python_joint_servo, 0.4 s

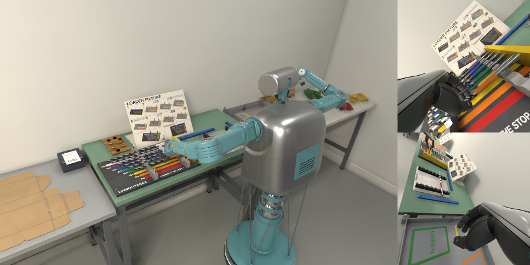R joints 108 95 -77 109 114 -78 -29, 399 -419 227, 0 0 -100, 71 71 0, 19, tips 15 30 125, 24 63 125, 7 64 126. L joints 72 115 -91 121 62 -15 29, 381 512 62, 22 0 -98, -98 -2 -22, 6, tips 15 -37 124, 24 -57 126, 7 -58 125. Torso joints 271. Base. Camera -728 1110 970, 69 -52 -50, -57 -82 5
right.servo_j([1.886, 1.656, -1.352, 1.897, 1.998, -1.359, -0.501])
right.gripper.move(0.019)
right.move_thumb(0.015, 0.030, 0.125)
right.move_index(0.024, 0.063, 0.125)
right.move_middle(0.007, 0.064, 0.126)
left.servo_j([1.265, 1.999, -1.580, 2.111, 1.086, -0.267, 0.502])
left.gripper.move(0.006)
left.move_thumb(0.015, -0.037, 0.124)
left.move_index(0.024, -0.057, 0.126)
left.move_middle(0.007, -0.058, 0.125)
torso.move(0.271)
base.move(0.000, 0.000, 0.000)

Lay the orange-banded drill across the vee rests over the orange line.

right.move_thumb(0.015, 0.029, 0.125)
left.servo_j([1.381, 1.969, -1.719, 2.117, 0.903, -0.286, 0.636])
left.gripper.move(0.000)
left.move_thumb(0.017, -0.056, 0.117)
left.move_index(0.021, -0.046, 0.122)
left.move_middle(0.006, -0.048, 0.121)
